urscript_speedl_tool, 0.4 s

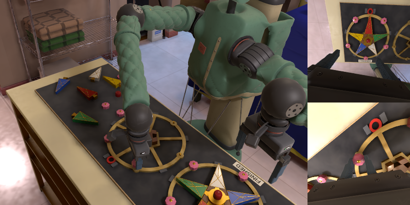R -13 786 644, 0 100 0, -33 0 94, 32. L 298 565 479, 0 100 0, -50 0 87, 110. Camera 842, 4 63 78, 100 -6 0

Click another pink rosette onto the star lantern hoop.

speedl(in_tool([0.000, 0.002, 0.012, 0.00, 0.00, 0.00]), a=5) # right
rq_move(198) # right
speedl(in_tool([0.000, 0.000, 0.000, 0.00, 0.00, 0.00]), a=5) # left
rq_move(0) # left
